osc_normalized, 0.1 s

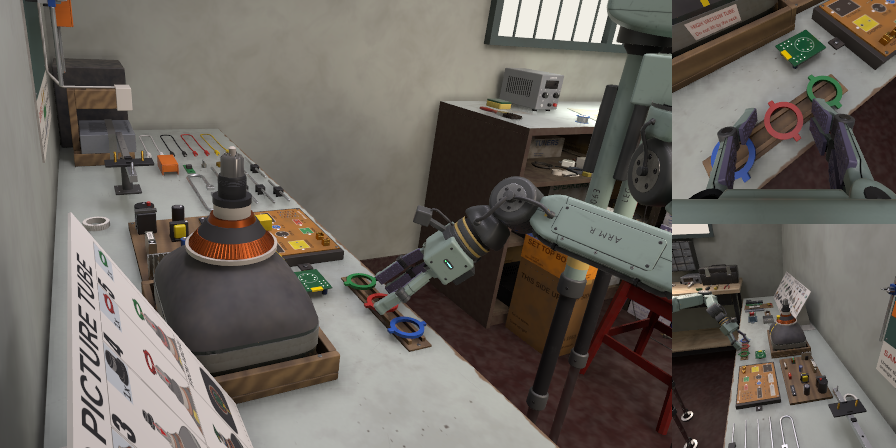R 588 -279 794, 37 -59 -72, -85 -53 0, 69. Base. Camera 1204 147 1209, -69 -62 -38, -69 72 8

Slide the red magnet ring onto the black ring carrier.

[0.000, 0.000, -0.006, 0.000, 0.000, 0.000, 0.24, 0.000, 0.000, 0.000]
